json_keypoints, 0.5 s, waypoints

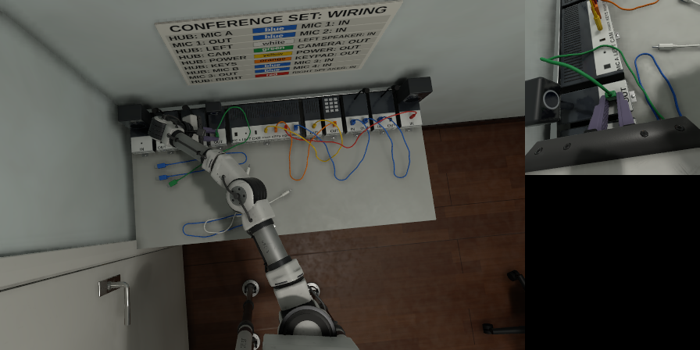R 794 296 51, 12 -63 -76, -99 -13 -4, 16. Base. Camera 489 109 1319, 13 1 -99, 4 -100 0
{"arm": {"points": [779.9, 372.2, 142.3, 811.8, 298.5, 51.3, 776.3, 293.7, 49.8]}, "base": [0.0, 0.0, 0.000]}

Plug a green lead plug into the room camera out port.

{"arm": {"points": [779.0, 371.9, 144.1, 817.8, 299.3, 53.4, 769.5, 292.8, 51.1]}, "base": [0.2, -0.1, 0.000]}
